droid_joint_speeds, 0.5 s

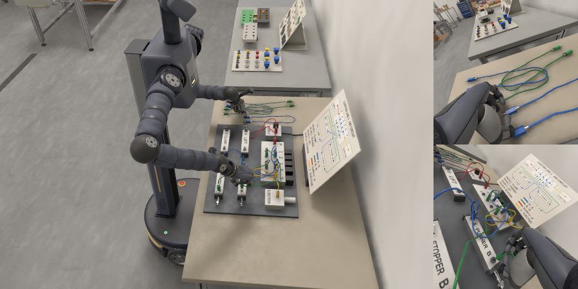R joints 50 89 -90 120 60 -17 9, 384 -331 95, 3 3 -100, 82 58 5, 0, tips 18 37 105, 19 56 107, 7 45 64, -10 42 56, -22 42 51. L joints -19 10 -19 124 149 101 -57, 331 251 19, 36 -8 -93, 17 -97 16, 13, tips 17 -27 106, 18 -67 108, 6 -44 74, -10 -40 66, -21 -39 60. Torso joints 780. Base. Camera 508 -1379 1250, -16 73 -66, 98 17 -4

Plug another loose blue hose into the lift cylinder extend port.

[-0.08, -0.06, 0.00, 0.01, -0.61, -0.04, 0.51, 1.00, 0.000, 0.000, 0.000, 0.000, 0.000, 0.000, 0.000, 0.000, 0.000, 0.000, 0.000, 0.000, 0.000, 0.000, 0.000, -0.01, 0.02, 0.04, -0.12, 0.02, -0.11, 0.05, 0.86, 0.000, 0.000, 0.000, 0.000, 0.000, 0.000, 0.000, 0.000, 0.000, 0.000, 0.000, 0.000, 0.000, 0.000, 0.000, 0.000, 0.000, 0.000, 0.000]
